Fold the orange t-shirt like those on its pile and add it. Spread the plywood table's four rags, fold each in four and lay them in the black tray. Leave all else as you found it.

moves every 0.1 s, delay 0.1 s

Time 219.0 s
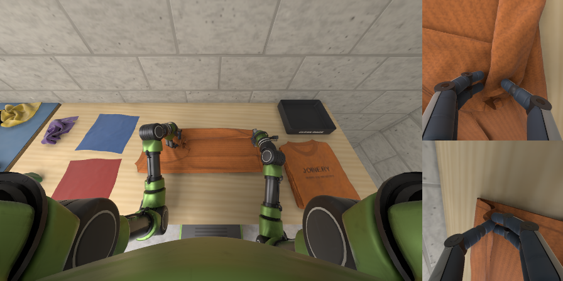C558 R564670362500579561521560423000t500496641i512506644m488507644e554655230 L452671357507599512547486587026t500522645i512478646m488479646e445655257 E500558

Lt500501500m500500501
L500500499t500491497i500507498m500507498
Lt500499500i500501500m500501500
Lt500493499i500505499m500504499
Lt500488496i500509497m500509497
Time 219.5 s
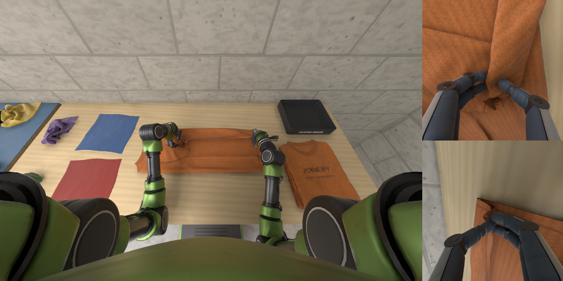C558 R564670362500579561521560423000t500496641i512506644m488507644e554655230 L452671357507599512547486587019t500518644i512481646m488482646e445655256 E500558

Lt500479490i500516494m500516494
Lt500480490i500516494m500517494
L500500498t500488494
Lt500490496i500510497m500510497
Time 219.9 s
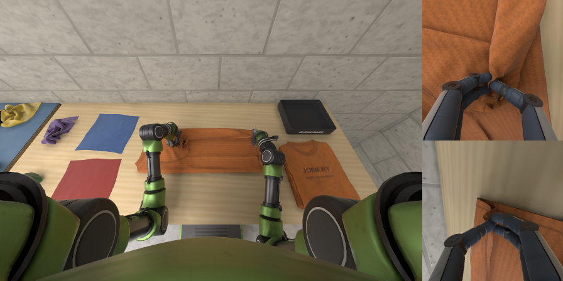C558 R564670362500579561521560423000t500496641i512506644m488507644e554655230 L452671357507599512547486587000t500504639i512492642m488492643e445655256 E500558

hold
Lt500489495i500511496m500511496
L500500499t500488494i500512495m500512495
Lt500487494
hold
L500500498
Lt500487493m500513494
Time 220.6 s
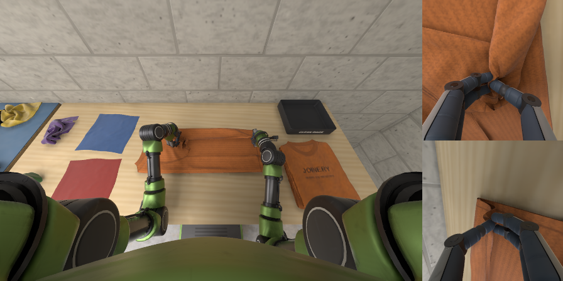C558 R564670362500579561521560423000t500496641i512506644m488507644e554655230 L452672356507599512547486587000t500504640i512492644m488492644e445655256 E500558

Li500513494
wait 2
L500495498501501500500
L499491496501502500500
L497485493502504500500
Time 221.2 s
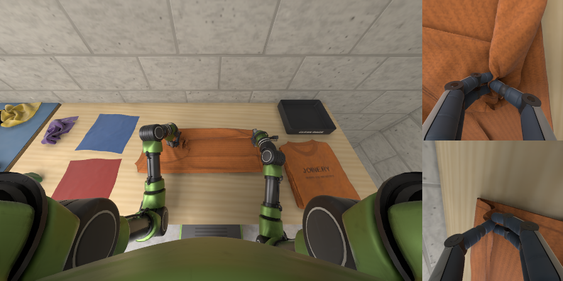C558 R564670362500579561521560423000t500496641i512506644m488507644e554655230 L452671356507599512547486587000t500504640i512492644m488492644e445655256 E500558

L495481489502506500500
L492481484503508500500
L490484480504509499500
L488489477504509499500
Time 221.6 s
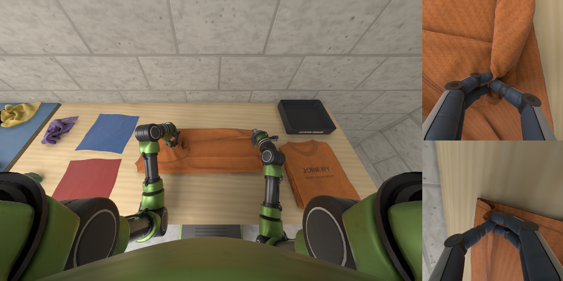C558 R564670362500579561521560423000t500496641i512506644m488507644e554655230 L451666353507599514552484584000t500504640i512492644m488492644e445655255 E500558

L487493475504509500500
L487496475504509500500
L487498474504509500500
L486500474504510500500
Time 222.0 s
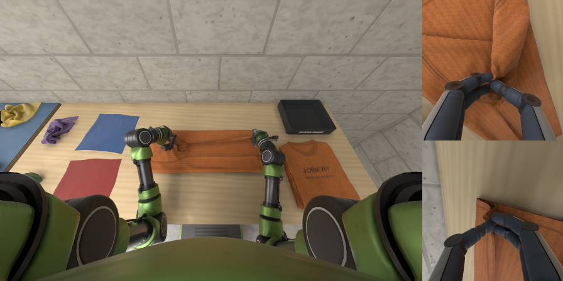C558 R564670362500579561521560423000t500496641i512506644m488507644e554655231 L447664346510598518560480578000t500504640i512492644m488492644e445656249 E500558

L486502475504510500500
L487506475504510500500
L488509477505509500500
L490510480504508501500t500486493
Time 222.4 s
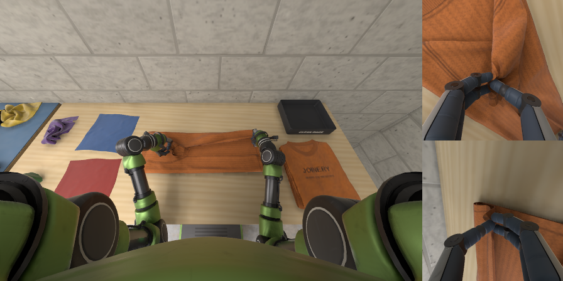C558 R564670362500579561521560423000t500496641i512506644m488507644e554655231 L443664339512597521567476570000t500504640i512492644m488492644e447656242 E500558

L492509485503506501500
L495506491
L497503495501502500500
Lm500514494
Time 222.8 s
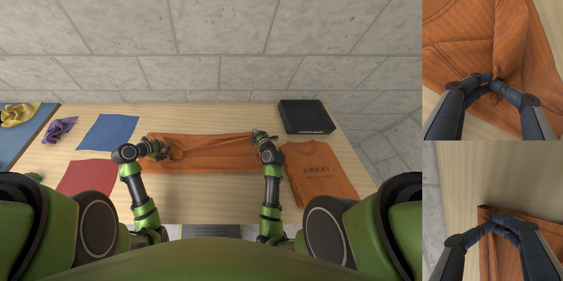C558 R564670362500579561521560423000t500496641i512506644m488507644e554655231 L440667334513596524572474564000t500504641i512492644m488492644e449655237 E500558

Li500514494
hold
hold
Lt500485492
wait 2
R501497499499500500500 L502494499500498500500
R501494499498500500500 L505488500499497500500
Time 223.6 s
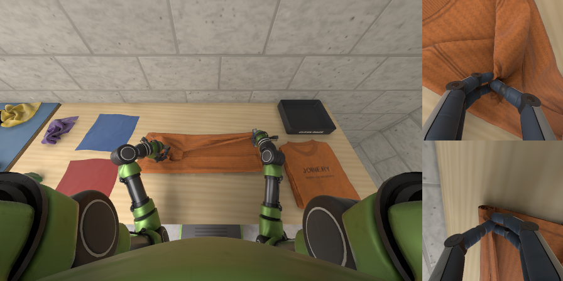C558 R564670362500579561521560423000t500496641i512506644m488507644e554655231 L440668334513596524573474563000t500504641i512493644m488493644e449655237 E500558

R501490500497500500500 L509479502499495500500
R501487500495500500500 L512472504499494501500
R501485500494500500500 L514468507499492501500
R501483500494500500500 L514466509498492500500
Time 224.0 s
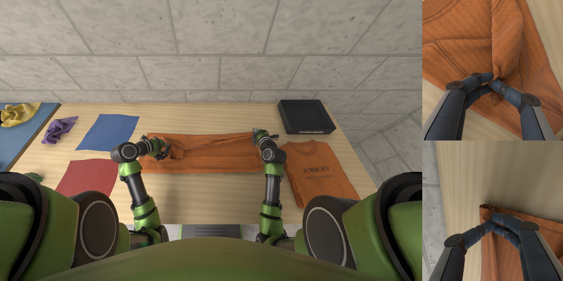C558 R564668362500581559521557421000t500496641i512506644m488507644e554655233 L442663334512596524570475567000t500504641i512493644m488492644e448655238 E500558

R501483500493500500500 L514465512498491500500
R501483500493501500500 L513465514498491500500
R500484501493501500500 L512466517499492501500
R500484502493500500500 L511467519498493501500
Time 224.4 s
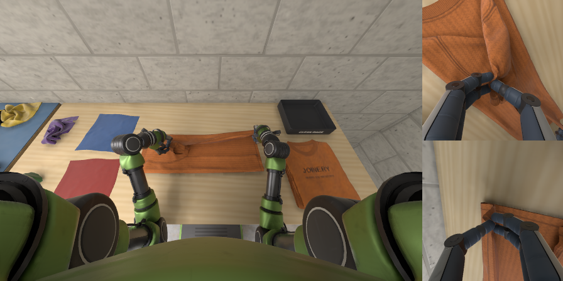C558 R564663362500585553521552417000t500496641i512506644m488507644e555656238 L447652338509597523564476573000t500504641i512493644m488492644e445656246 E500558

R500485505493500500500 L510468521498493501500
R500485508493500500500 L509470523498494502500
R500486510493500500500 L508472526498494502500
R500486512493500500500 L506473528498495502500
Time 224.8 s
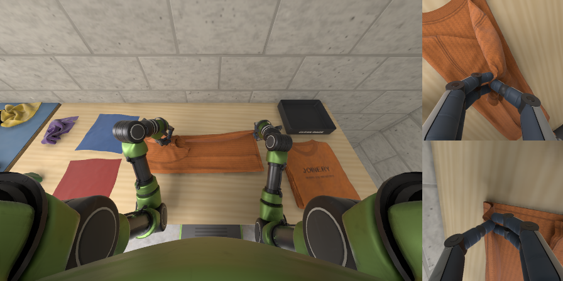C558 R564658364501589545521544413000t500496641i512506644m488507644e557656248 L450641345506598521558479579000t500504641i512493644m488492645e444654264 E500558

R500487514494500500500 L506475530498495502500
R500489516494500500500 L505478531498495502500
R500491517493500500500 L505482533498494502500
R500493517493500500500 L504487535498495502500
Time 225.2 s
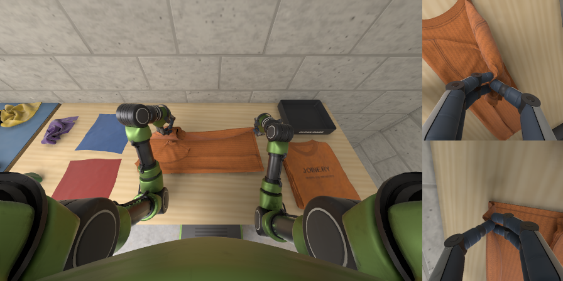C558 R564655367500592540521539410000t500496641i512506644m488507644e558655256 L452635354503598519554482582000t500504641i512493644m488492645e444651275 E500558

R500495518492500500500 L503492537497496501500
R500497519492500500500 L502496538497497501500
R500499520492500500500 L502498538496498500500
R500500520492500500500 L502500538496498500500
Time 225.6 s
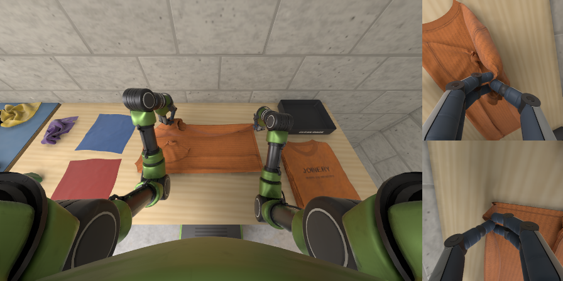C558 R564653373500595532521531407000t500496641i512506644m488507644e559653267 L453632365500599516550486585000t500504641i512493644m488492645e445646287 E500558

R500501520493500500500 L501501538496498500500
R500501520493500500500 L501502538496499500500
R500501520493500500500 L501503538496499500500
R500502520492500500500 L501503538496499500500
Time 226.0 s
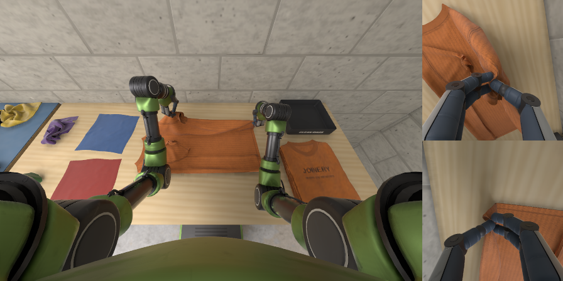C558 R564654379500597524521523405000t500496641i512506644m488507644e560650276 L453632377500599511549491587000t500504641i512493644m488492645e445641296 E500558

R500502520492500500500 L500504538497499500500
R500504520492500500500 L500505538497499500500
R500505519493500500500 L500509537497499500500
R500507519494500500500 L500512535
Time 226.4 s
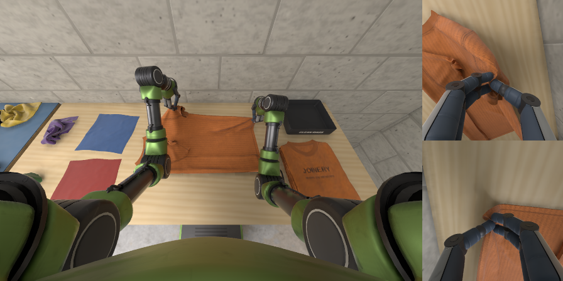C558 R564655386500599515521515403000t500496641i512506644m488507644e560646286 L453634389500600506548495588000t500504641i512493644m488492645e445634304 E500558

R500510517495500500500 L500517533498500500500
R500512516495500500500 L500520531
R500514515495500500500 L500523529499500500500
R500514515495500500500 L500525527499500500500
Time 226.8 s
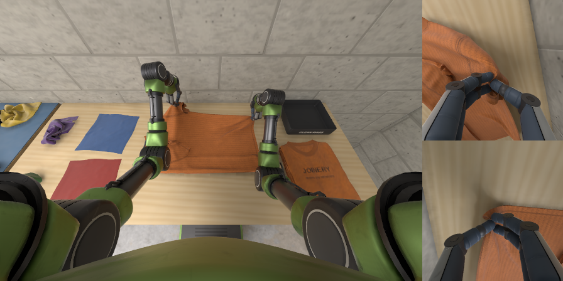C558 R564658391500600508521508402000t500496641i512506644m488507644e561642292 L453639400500600503548498588000t500504641i512493644m488492645e445629310 E500558

R500515514496500500500 L500527526499500500500
R500515513496500500500 L500528524499500500500
R500514510496500500500 L500525520
R500511508 L500519515500500500500
